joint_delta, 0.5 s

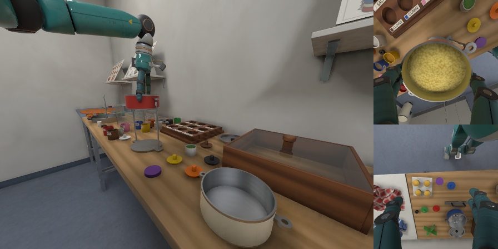R joints 99 99 -59 129 122 -101 -33, 289 -300 283, -1 0 -100, 0 100 0, 126, tips 0 -75 146, 12 74 147, -12 74 147. L joints 75 96 -58 81 -83 103 -121, 404 556 218, -7 8 -99, -58 -81 -2, 123, tips 0 72 146, 12 -68 147, -12 -69 147. Torso joints 483. Base. Head 46 14. Camera 173 67 229, 67 70 -25, 72 -70 0

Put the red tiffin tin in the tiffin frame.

R499501500500500501499500 L478502495513503472506485t500473505i500522504m500519503 B500500500 E499500
